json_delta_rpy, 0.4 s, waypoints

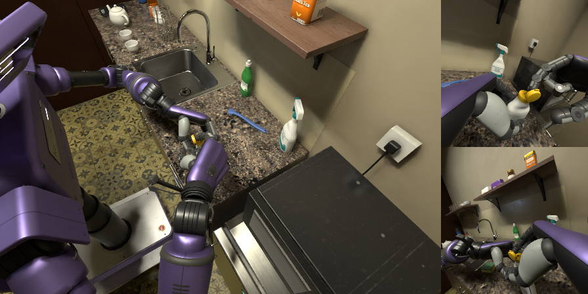R 554 -206 233, -2 83 -56, 95 19 26, 28, tips 27 44 218, 26 121 220, 11 74 125, -18 72 111, -37 69 101. L 607 -191 118, -18 -79 -59, -97 23 -1, 38, tips 26 -47 217, 36 -111 219, 8 -112 219, -22 -110 213, -48 -112 191. Camera 387 -700 938, 30 50 -81, 86 -51 0

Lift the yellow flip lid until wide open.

{"right": {"position": {"x": -19.6, "y": 1.9, "z": -3.1}, "rotation": {"roll": 0.2, "pitch": -1.6, "yaw": 5.0}, "grip": 0.18, "thumb": {"thumb_x": -0.5, "thumb_y": -0.6, "thumb_z": 0.0}, "index": {"index_x": 0.3, "index_y": 1.0, "index_z": -0.2}, "middle": {"middle_x": -0.9, "middle_y": 1.2, "middle_z": 5.1}, "ring": {"ring_x": 0.0, "ring_y": -1.0, "ring_z": 3.0}, "little": {"little_x": 0.0, "little_y": 0.0, "little_z": 2.0}}, "left": {"position": {"x": -0.1, "y": 0.3, "z": 0.5}, "grip": 0.14, "thumb": {"thumb_x": 0.7, "thumb_y": -33.6, "thumb_z": -10.1}, "index": {"index_x": -0.7, "index_y": 18.7, "index_z": -5.9}, "middle": {"middle_x": -0.2, "middle_y": 9.7, "middle_z": -2.9}, "ring": {"ring_x": 0.5, "ring_y": 4.3, "ring_z": -1.7}, "little": {"little_x": 0.1, "little_y": 0.0, "little_z": 0.0}}}
